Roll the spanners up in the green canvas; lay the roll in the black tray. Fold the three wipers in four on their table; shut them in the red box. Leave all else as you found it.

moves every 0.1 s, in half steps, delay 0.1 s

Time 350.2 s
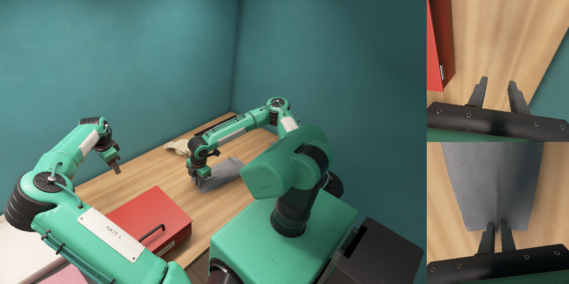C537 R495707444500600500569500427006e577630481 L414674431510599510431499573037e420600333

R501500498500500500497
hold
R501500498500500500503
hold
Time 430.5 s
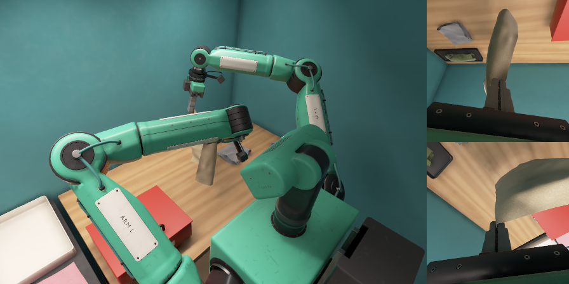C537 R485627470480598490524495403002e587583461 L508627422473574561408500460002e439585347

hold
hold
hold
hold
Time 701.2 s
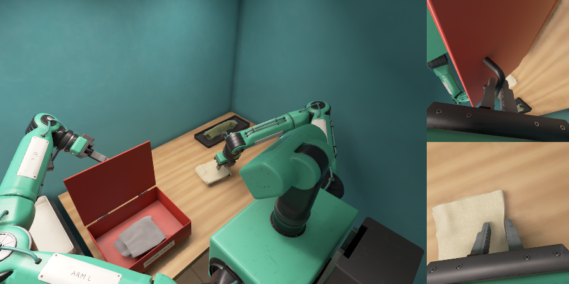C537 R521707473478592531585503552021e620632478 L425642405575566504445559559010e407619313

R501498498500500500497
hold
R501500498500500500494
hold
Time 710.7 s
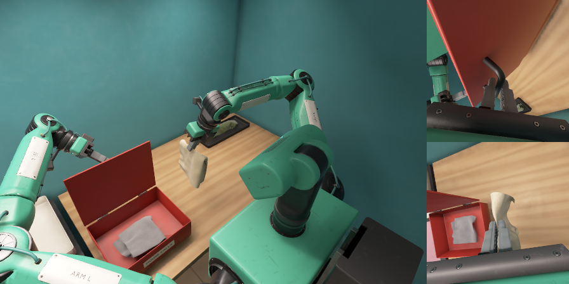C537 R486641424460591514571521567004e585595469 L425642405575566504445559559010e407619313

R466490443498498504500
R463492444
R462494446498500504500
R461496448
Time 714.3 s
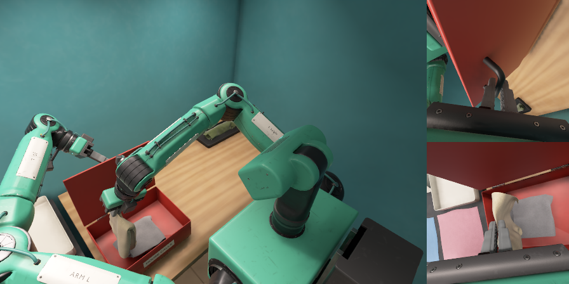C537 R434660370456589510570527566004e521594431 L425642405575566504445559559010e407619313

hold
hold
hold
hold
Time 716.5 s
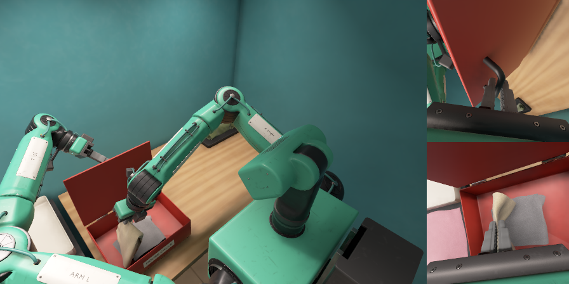C537 R440677376459590513571522567004e521599436 L425642405575566504445559559010e407619313

R523520520
R523522520504500497500e507504512
R524522519504500497500e505504509
R524522519504500497500e504506511
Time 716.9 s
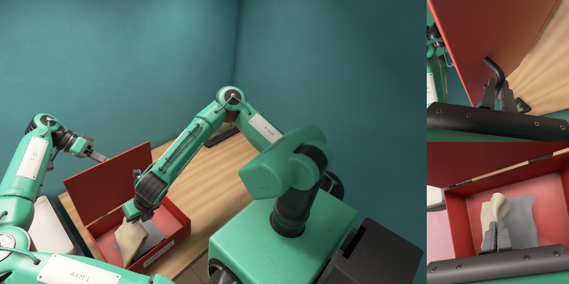C537 R445683380461591515571520567004e523600438 L425642405575566504445559559010e407619313

R523522520504500497500e504508511
R524522519503500495500
R522522518503500495500
R522522520504500497500
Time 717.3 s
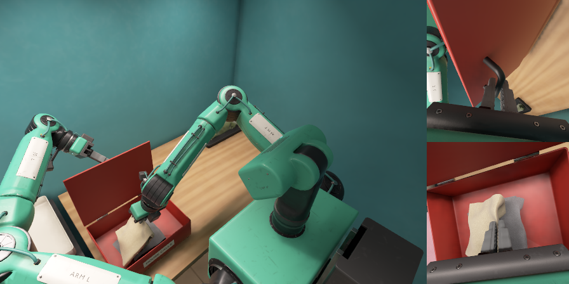C537 R449688384464592517572516568004e524601440 L425642405575566504445559559010e407619313

R524522519504500497500
R524522519504500497500
R523522520504500495500
R523522520504500495500
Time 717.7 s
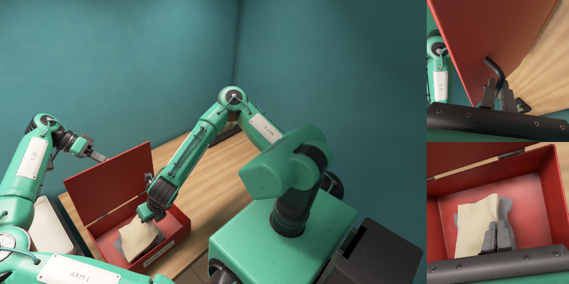C537 R453693388466592519572513568004e525603443 L425642405575566504445559559010e407619313

R523522520504500495500
R521520517504500497500e502504505
R520516514504500497500
R517512511504500497500
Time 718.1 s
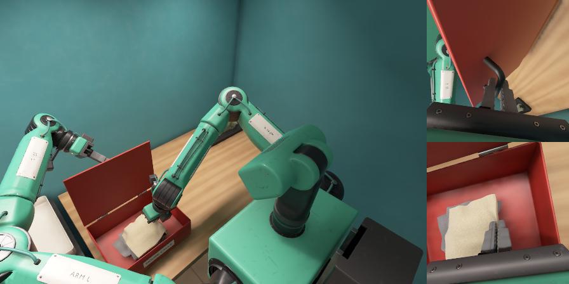C537 R458698392469592522573509568004e526603444 L425642405575566504445559559010e407619313

R512508508
hold
hold
R504498500
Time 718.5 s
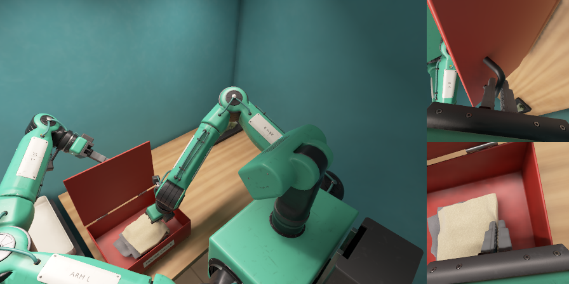C537 R459700394470593523573507568004e526604445 L425642405575566504445559559010e407619313

hold
R503498499500500500510
R503498499500500500507
hold
hold
R504498500500500500511
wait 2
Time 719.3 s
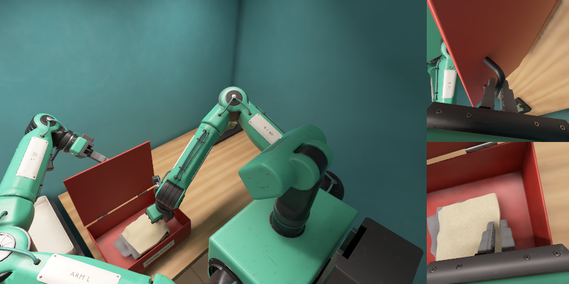C537 R459700394470593523573507568011e526604445 L425642405575566504445559559010e407619313

hold
hold
hold
R502496501
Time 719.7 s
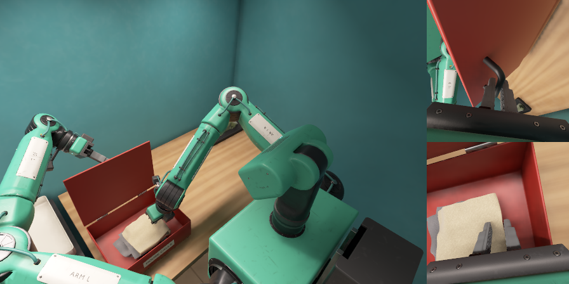C537 R459700394470593523573507568022e526604445 L425642405575566504445559559010e407619313

R507488504
R512478508502500501500
R515468510503500499500
R517458511
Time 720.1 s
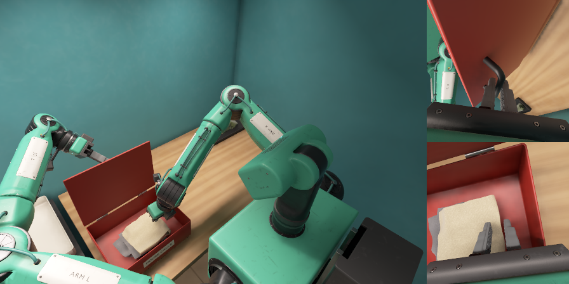C537 R461696395470592524573506568022e528601446 L425642405575566504445559559010e407619313

R514454512e527474509
R513452511
R511450505499500502500
R511450505497500501504
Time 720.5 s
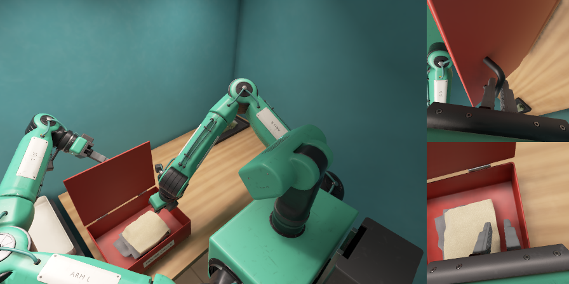C537 R463686397470592524573506568022e534596447 L425642405575566504445559559010e407619313

R512450508496500503500
R512452508498500504503
R513458504498500504500
R512462503e523484507
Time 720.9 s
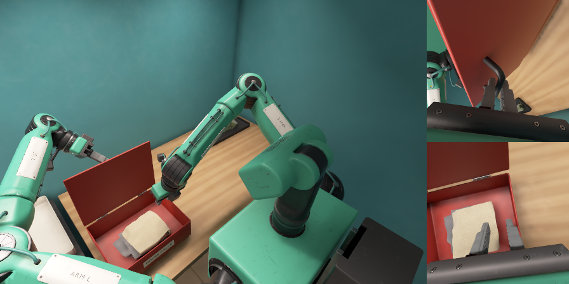C537 R465676399468592522572509568029e541592450 L425642405575566504445559559010e407619313

R512472503499500502500e518488504
R508478502e513492504
R506488501
hold
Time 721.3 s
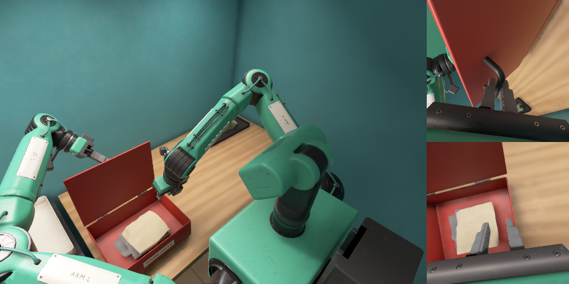C537 R466672399467592521572510568029e544589450 L425642405575566504445559559010e407619313

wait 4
R503500499
hold
hold
hold
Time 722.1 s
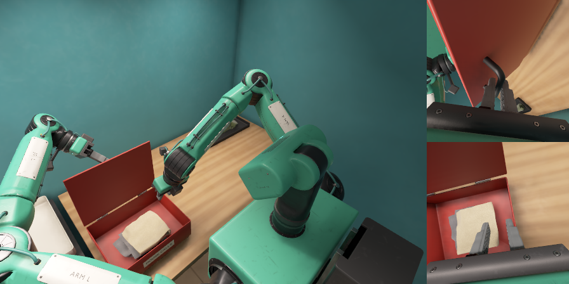C537 R466672399467592521572510568029e544589450 L425642405575566504445559559010e407619313

R515494514
R529492532497500501500
R544492551
R556492563499500502500e575508548
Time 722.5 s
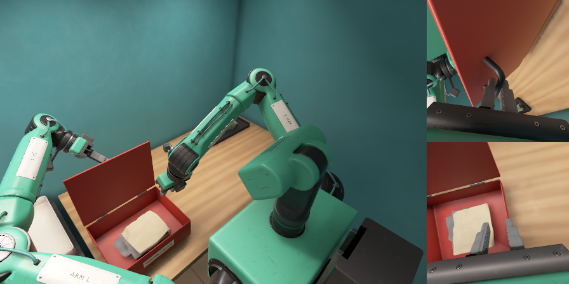C537 R471672405467592520572511568029e551590456 L425642405575566504445559559010e407619313

R560490569499500502500e585508549
R560490568499500502500e587512545
R561492566e589516541
R564494565499500502500e594524540
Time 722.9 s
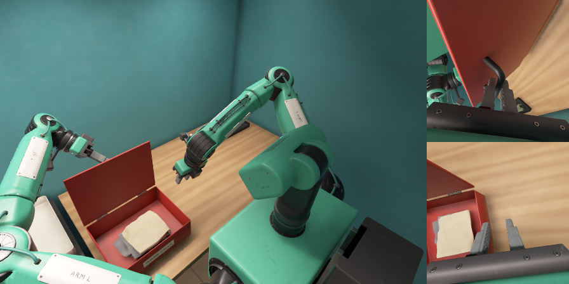C537 R484670420466592519572513568029e571592465 L425642405575566504445559559010e407619313

R565496563e595526533
R568498562e597528530
R567498559e595530524
R568500560498502499500e598534519
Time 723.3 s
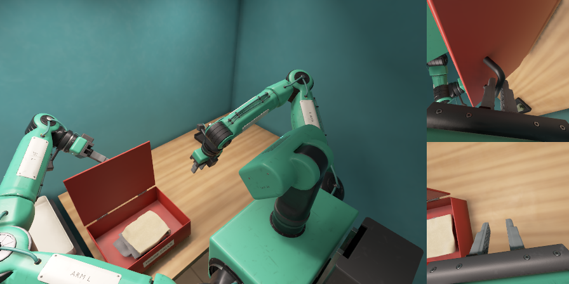C537 R498670433465592519572514568029e593598471 L425642405575566504445559559010e407619313

R569502559e598538513
R572504558e601542507
R573506556501500498500e601544503
R576506555
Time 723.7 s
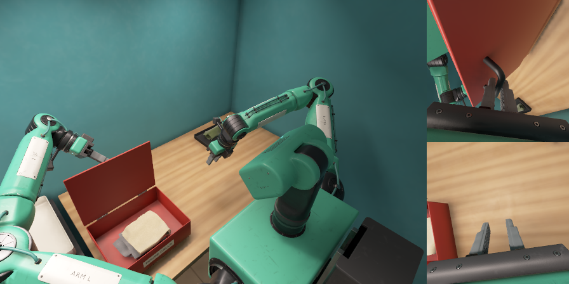C537 R512671445465592518572514568029e616607473 L425642405575566504445559559010e407619313

R576508555
R576508553
R575510550
R576510549499500497503
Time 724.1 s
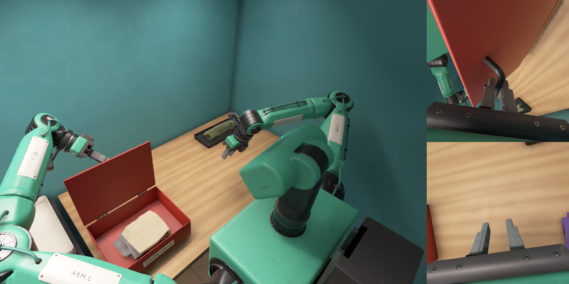C537 R528673457465592518572514568029e638621469 L425642405575566504445559559010e407619313

R575510548
R576508549501502498500
R576510544502502496500 L501492498
R577510542503502495504
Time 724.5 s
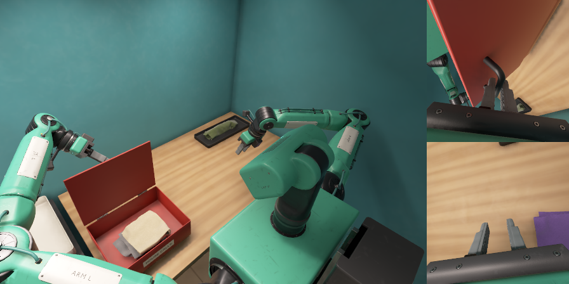C537 R544676467466592518572513568032e655636461 L425642405575566504445559559010e407619313

R579512539503502495500
R584512537503502495503
R583512534504502495500e547560450
R584512532505502494500e543564450
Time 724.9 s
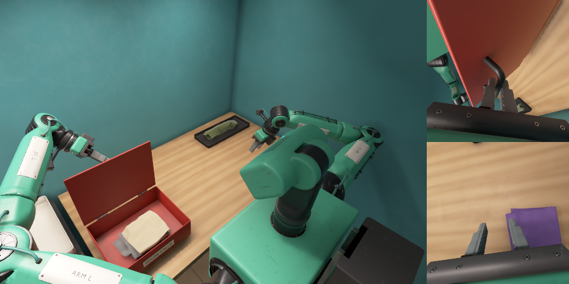C537 R562679475470593520573510567039e668649450 L425642405575566504445559559010e407619313

R586514529504502493500e539564448
R585514526503502495504e530560448
R580514524503502495500
R568510520
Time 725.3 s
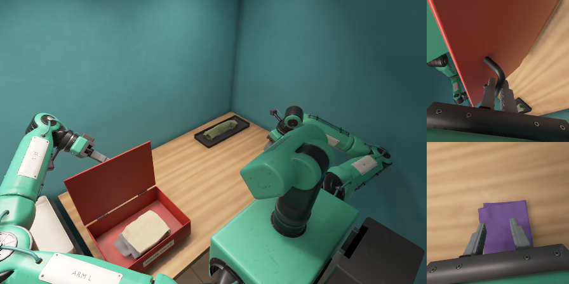C537 R579682481473594522574505567043e675664437 L425642405575566504445559559010e407619313

R553508515502502496500
R536506509
R519500503
R507498499
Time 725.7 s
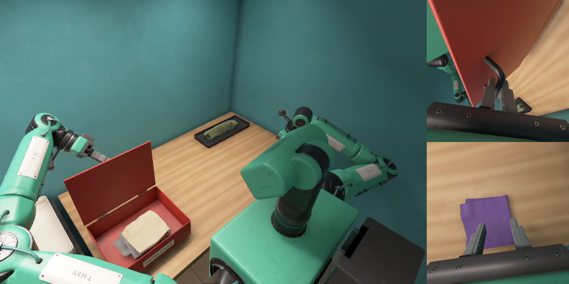C537 R588684484475594523575504566043e677668431 L425642406575566504445559559010e407619313

hold
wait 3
R498498495
hold
hold
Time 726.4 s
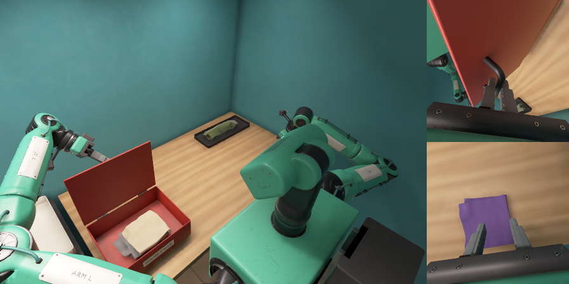C537 R587684484475594523575504566043e677667432 L425642406575566504445559559010e407619313

hold
R502506501502500501500
R505518503e501510494
R507532504502498501500e504516487
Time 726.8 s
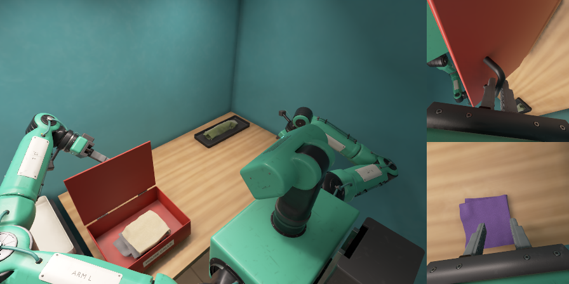C537 R587685484475594524575504566043e678668431 L425642406575566504445559559010e407619313

R508540506504498502500e507514481
R508544506504498502500e508512479
R507544504e507510481
R504546502501498503500e506510483
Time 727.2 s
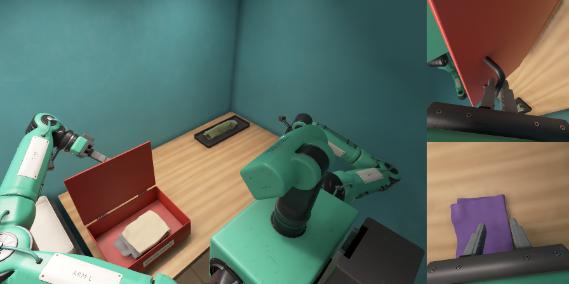C537 R588693485473593525574503567043e679671427 L425642406575566504445559559010e407620313

R502544501501496503500e505508485
R503540499502498501500e503506488
R502534496e504502491
R502526496e502500496
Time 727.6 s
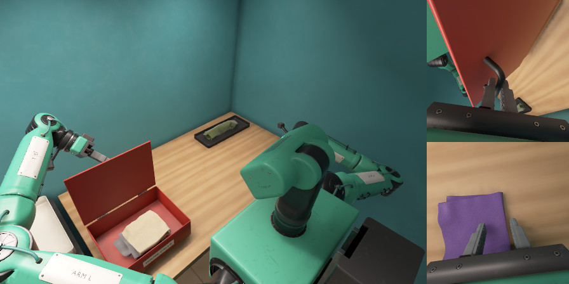C537 R589703486472593525573504569043e680674422 L425642406575566504445559559010e407619313

R501516498
R501508498
hold
hold
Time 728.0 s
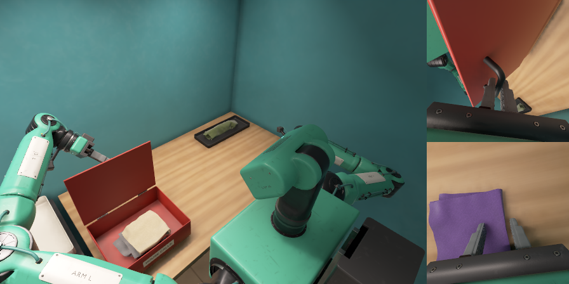C537 R589707486472593525573503568043e681674422 L425642406575566504445559559010e407619313

R501500498500500500494
R501498498
hold
hold
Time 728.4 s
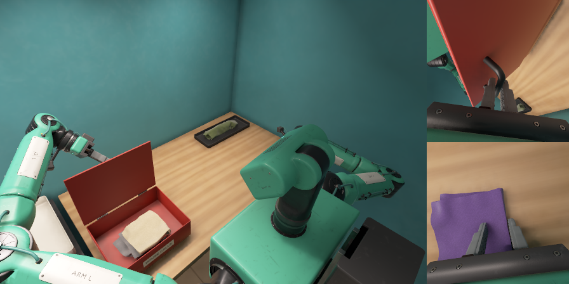C537 R589707486472593525573504568037e681674422 L425642406575566504445559559010e407619313

R501498498500500500494
hold
R503500499500500500497
hold
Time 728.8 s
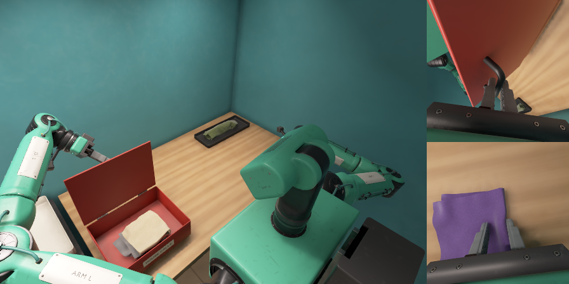C537 R589707486472593525573504568031e680673422 L425642406575566504445559559010e407619313

hold
R502500496503500499494
hold
R501498498500500500497
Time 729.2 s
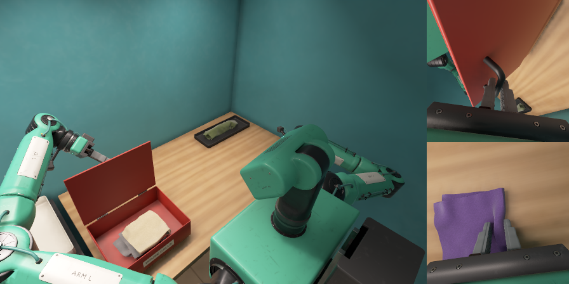C537 R589707486472593526573503569022e681674422 L425642406575566504445559559010e407619313

hold
hold
R502500496500500500494
hold
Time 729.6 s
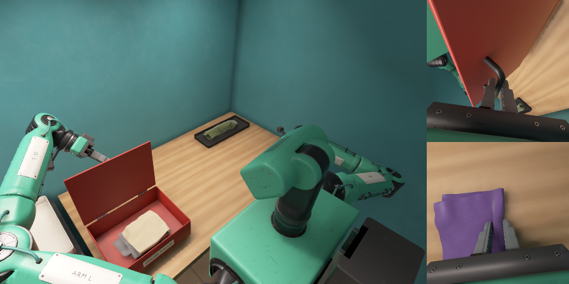C537 R589707486472593525573504568014e681673422 L425642406575566504445559559010e407619313

R501500498500500500497
hold
R501500498500500500496
hold
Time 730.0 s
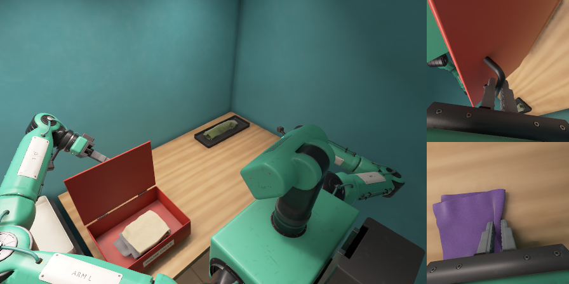C537 R589707486472593525573504568011e681673422 L425642406575566504445559559010e407619313

hold
hold
R501500498500500500497
hold
R501500498500500500497
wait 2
R500492496
R500482496
R498472495500500500497
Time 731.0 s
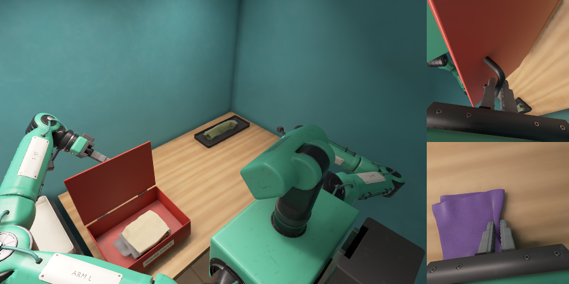C537 R589706486472593525573503568010e681673422 L425642406575566504445559559010e407619313

R495466493e495498515
R494462490
R492462489
R490464488
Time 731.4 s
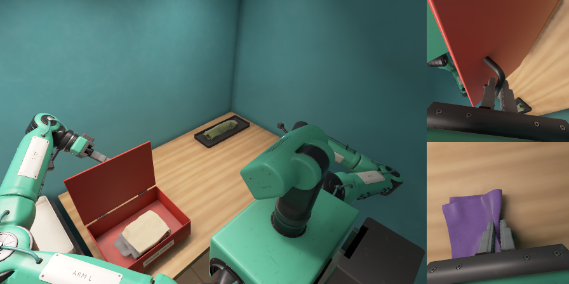C537 R588699485472593525573503568010e680672425 L425642406575566504445559559010e407620313

R488464488
R487468485
R489474486e491496518
R490480488
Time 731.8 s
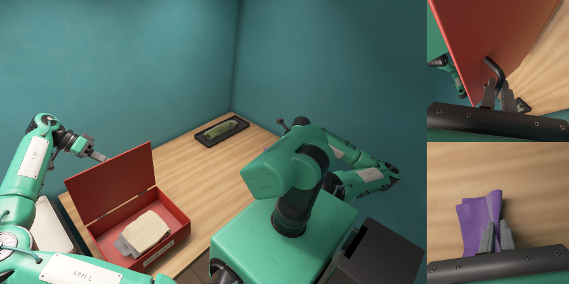C537 R585692482472593525573503568010e678670428 L425642406575566504445559559010e407619313

R493484492
hold
hold
R501498498
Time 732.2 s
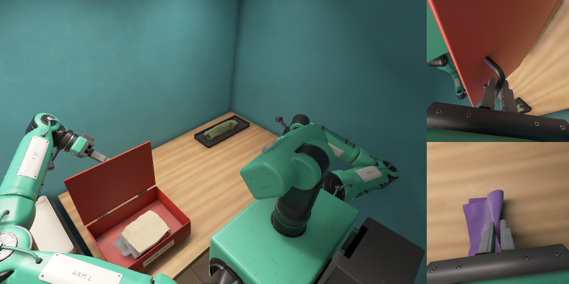C537 R583690481472593525573503568010e678670430 L425642406575566504445559559010e407619313

hold
R500496496
R495486491499500502500
R486476487
R478462480496500503500
R471454477494500504500
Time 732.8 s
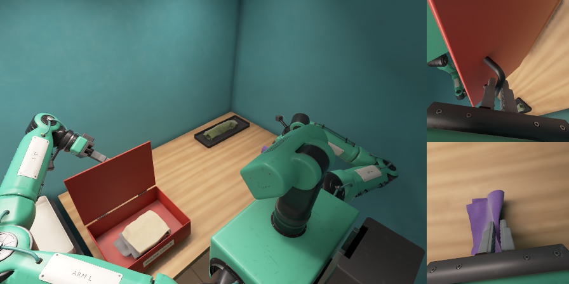C537 R581686479472593524573504568010e677667433 L425642406575566504445559559010e407619313

R465450476494500504500
R463450480496498505500
R461450483496498505500
R459450489496500505500
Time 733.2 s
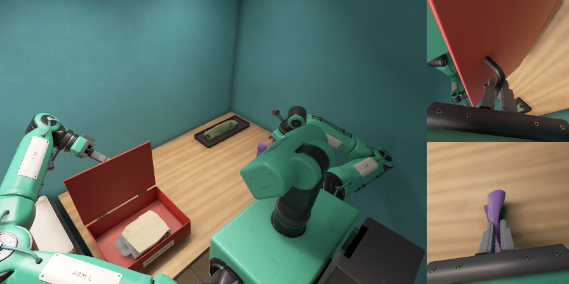C537 R574676475469593520572509569010e673659441 L425642406575566504445559559010e407620313

R453450492496500505500
R452454494495500506500
R451462491
R450468489497500505500
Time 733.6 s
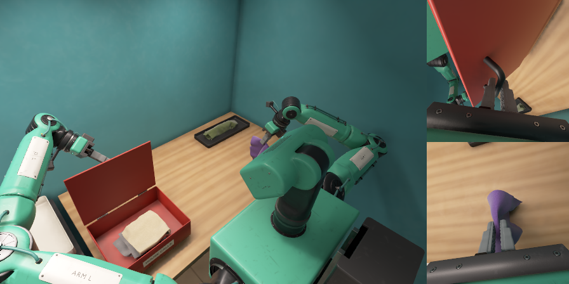C537 R564667474466593517572514568010e666648451 L425642406575566504445559559010e407619313

R449474486
R449476486
R447476485
R444478482501500503500e456442530
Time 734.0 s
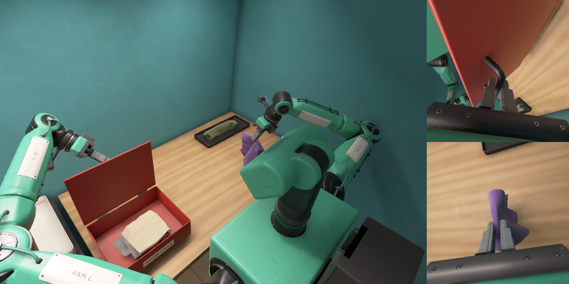C537 R552661472465592516572516568010e659637458 L425642406575566504445559559010e407619313

R443480479
R443480479501500503500
R442484478
R443486476501500503500
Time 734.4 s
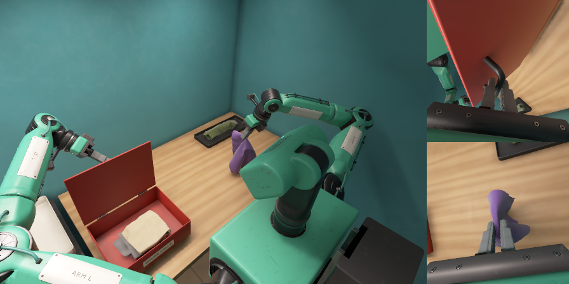C537 R541658469464592516572516568010e651628462 L425642406575566504445559559010e407619313

R444490477
R452492479e453454515
R464496482499500502500
R476496486
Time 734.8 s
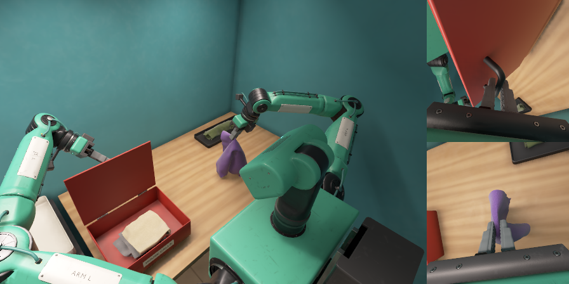C537 R528656464463592517572516567010e639616467 L425642406575566504445559559010e407619313

R488498492
hold
hold
hold
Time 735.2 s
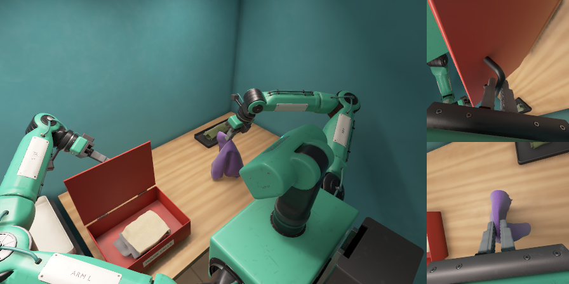C537 R525656463463591516572517567010e637615468 L425642406575566504445559559010e407619313

hold
hold
R504498497
hold
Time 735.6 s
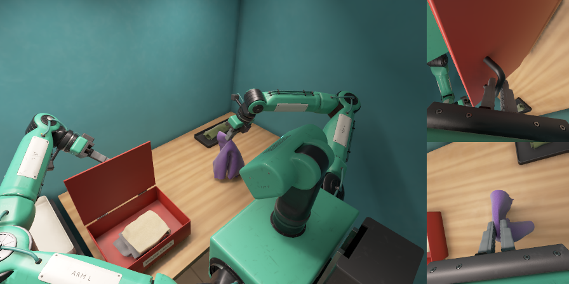C537 R525656463463591516572517567010e637615468 L425642405575566504445559559010e407619313

R503496499
hold
hold
hold
